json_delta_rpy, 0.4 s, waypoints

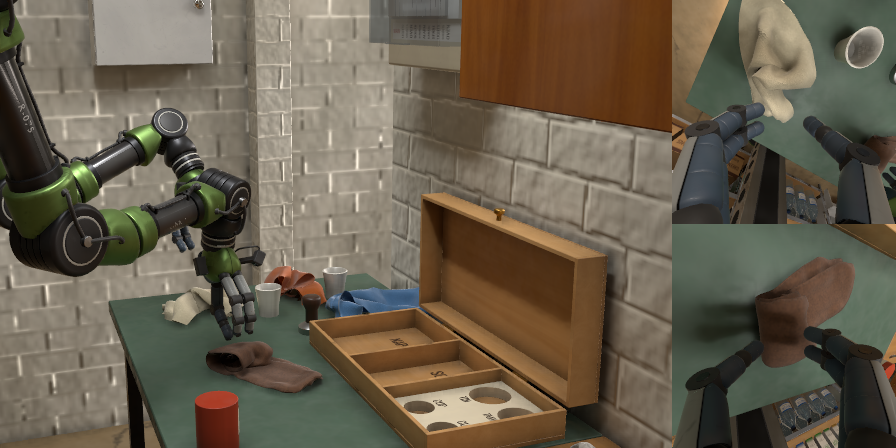R 463 18 66, 9 -41 -91, 20 -88 43, 44, tips 0 -31 145, 12 30 147, -12 30 147. L 461 302 146, 0 -1 -100, 53 -85 1, 43, tips 0 30 146, 12 -29 146, -12 -29 147. Base. Camera 109 -1396 586, 35 91 -23, 93 -36 0

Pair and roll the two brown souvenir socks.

{"right": {"position": {"x": -1.3, "y": 5.4, "z": -35.9}, "rotation": {"roll": -1.8, "pitch": -0.5, "yaw": 0.4}, "thumb": {"thumb_x": 0.0, "thumb_y": -0.1, "thumb_z": 0.0}, "index": {"index_x": 0.0, "index_y": 0.3, "index_z": -0.4}, "middle": {"middle_x": 0.0, "middle_y": 0.3, "middle_z": -0.4}}, "left": {"position": {"x": 0.1, "y": 9.0, "z": 0.2}, "rotation": {"roll": 0.2, "pitch": 0.1, "yaw": 0.0}, "thumb": {"thumb_x": 0.0, "thumb_y": 0.5, "thumb_z": -0.1}, "index": {"index_x": 0.0, "index_y": 0.1, "index_z": 0.1}}, "base": {"forward": 0.0, "left": -0.1, "turn_left": 0.0}}
